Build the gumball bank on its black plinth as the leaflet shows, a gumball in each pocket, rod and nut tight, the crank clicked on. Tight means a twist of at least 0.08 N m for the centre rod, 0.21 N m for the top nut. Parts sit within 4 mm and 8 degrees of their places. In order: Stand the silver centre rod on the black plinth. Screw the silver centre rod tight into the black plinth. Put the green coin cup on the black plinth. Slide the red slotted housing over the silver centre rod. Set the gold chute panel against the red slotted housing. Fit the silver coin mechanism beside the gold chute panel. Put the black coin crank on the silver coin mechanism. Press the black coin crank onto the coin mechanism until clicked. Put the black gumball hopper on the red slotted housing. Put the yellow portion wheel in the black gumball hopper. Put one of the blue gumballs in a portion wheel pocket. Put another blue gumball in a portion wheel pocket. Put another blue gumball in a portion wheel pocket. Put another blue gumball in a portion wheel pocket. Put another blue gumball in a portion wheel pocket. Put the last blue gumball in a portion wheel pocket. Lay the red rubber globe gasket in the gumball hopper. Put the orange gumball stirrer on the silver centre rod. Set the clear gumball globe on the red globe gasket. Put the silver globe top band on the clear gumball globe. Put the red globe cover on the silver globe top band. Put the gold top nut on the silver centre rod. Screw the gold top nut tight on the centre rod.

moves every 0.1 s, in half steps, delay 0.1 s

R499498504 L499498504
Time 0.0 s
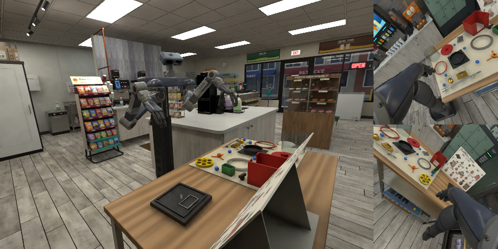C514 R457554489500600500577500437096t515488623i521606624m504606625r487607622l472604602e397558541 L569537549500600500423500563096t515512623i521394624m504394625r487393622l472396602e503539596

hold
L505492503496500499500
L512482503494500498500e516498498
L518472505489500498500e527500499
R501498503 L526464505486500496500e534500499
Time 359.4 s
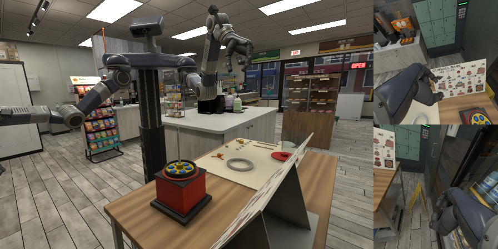C514 R349563365541591501528489405008t517531606i518564608m507543574r490540566l479539559e353532456 L533490394475591466417498556016t515475624i515432625m506457575r490460566l479461559e516510466

B498480466
B499487478
B500494490
hold
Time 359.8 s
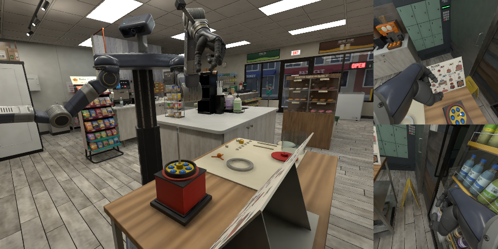C514 R327563372542591498520488403008t517531606i518564608m507543574r490540566l479539559e342532460 L512490384472591468423499563016t515475624i515432625m506457575r490460566l479461559e505510459

hold
hold
hold
hold
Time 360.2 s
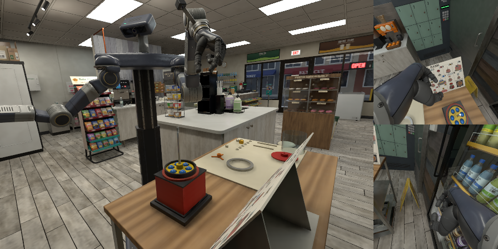C514 R328562372541591498520489403008t517531606i518564608m507543574r490540566l479539559e342532460 L514490384472590468423498563016t515475624i515432625m506457575r490460566l479461559e505510459

hold
hold
hold
hold
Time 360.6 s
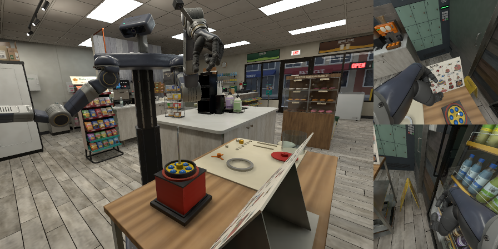C514 R327563372541591498520488403008t517531606i518564608m507543574r490540566l479539559e342532460 L513490384472590468423498563016t515475624i515432625m506457575r490460566l479461559e505510459

E501500
E512500
E535500
E567500
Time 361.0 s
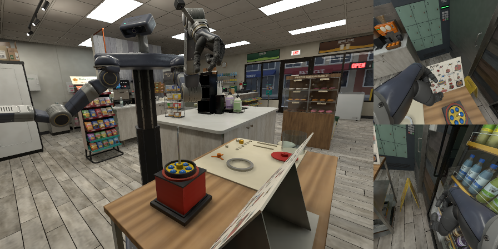C514 R327563372541591498520489403008t517531606i518564608m507543574r490540566l479539559e342532460 L513490384472590468423498563016t515475624i515432625m506457575r490460566l479461559e505510459

E598500
E624500
E641500
E647500
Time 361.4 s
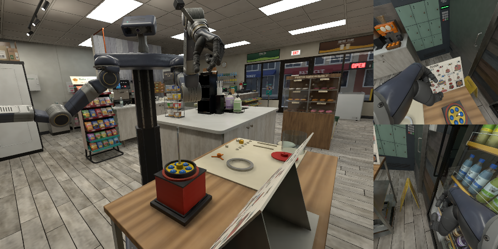C514 R327563372541591498520489403008t517531606i518564608m507543574r490540566l479539559e342532460 L513490384472590468423498563016t515475624i515432625m506457575r490460566l479461559e505510459

E641500
E624500
E597500
E563500
